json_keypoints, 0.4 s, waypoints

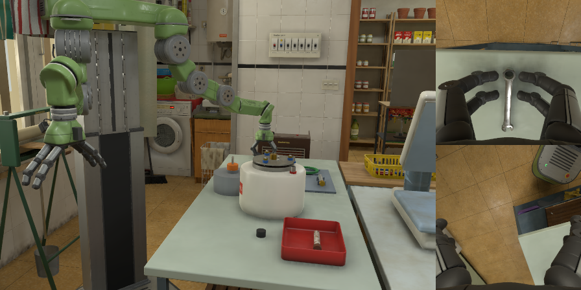R 511 -378 207, 0 -1 -100, -38 92 -1, 126, tips 19 -100 127, 18 102 129, -18 102 129, -18 -102 129. L 69 755 4, 0 0 -100, 77 64 0, 30, tips 18 23 131, 18 -23 131, -18 -23 131, -18 23 131. Base. Camera 1479 -674 503, -76 61 -21, 62 78 1
{"right": {"points": [510.7, -376.7, 327.2, 538.6, -445.2, 207.7, 482.9, -310.2, 206.6], "thumb": [18.9, -100.4, 127.3], "index": [18.4, 102.1, 128.8], "middle": [-18.4, 101.9, 128.9], "ring": [-18.4, -101.8, 129.0]}, "left": {"points": [68.7, 755.1, 124.4, 87.6, 770.9, 4.4, 49.6, 739.1, 4.4], "thumb": [18.4, 22.8, 130.7], "index": [18.4, -22.8, 130.6], "middle": [-18.4, -22.8, 130.6], "ring": [-18.4, 22.8, 130.6]}, "base": [0.0, 0.0, 0.000]}

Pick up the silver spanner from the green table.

{"right": {"points": [511.1, -377.1, 326.9, 538.9, -445.5, 207.4, 483.2, -310.4, 206.4], "thumb": [18.8, -100.7, 127.3], "index": [18.4, 102.4, 128.5], "middle": [-18.4, 102.2, 128.7], "ring": [-18.4, -102.1, 128.7]}, "left": {"points": [69.4, 755.9, 118.0, 87.9, 771.5, -2.0, 50.7, 740.3, -2.0], "thumb": [18.4, 22.5, 131.1], "index": [18.4, -22.6, 130.8], "middle": [-18.4, -22.6, 130.8], "ring": [-18.4, 22.6, 130.8]}, "base": [-0.4, 0.0, 0.000]}
